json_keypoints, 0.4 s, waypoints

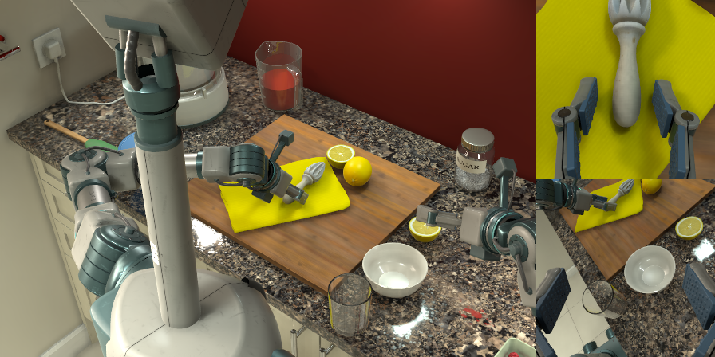R 467 -85 280, 26 85 -46, 83 -45 -35, 96. L 522 347 39, 61 11 -78, 17 -99 0, 50. Camera -338 -589 1126, 50 59 -63, 73 -68 -5
{"right": {"points": [435.8, -186.1, 335.4, 419.3, -58.8, 299.8, 515.1, -110.4, 259.7]}, "left": {"points": [448.1, 334.3, 133.1, 527.4, 312.6, 38.9, 515.8, 381.5, 39.2]}}

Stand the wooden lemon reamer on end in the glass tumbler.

{"right": {"points": [436.0, -186.2, 335.2, 419.5, -58.8, 299.7, 515.3, -110.4, 259.6]}, "left": {"points": [448.3, 334.7, 133.4, 524.0, 332.7, 39.2, 519.2, 361.8, 39.3]}}
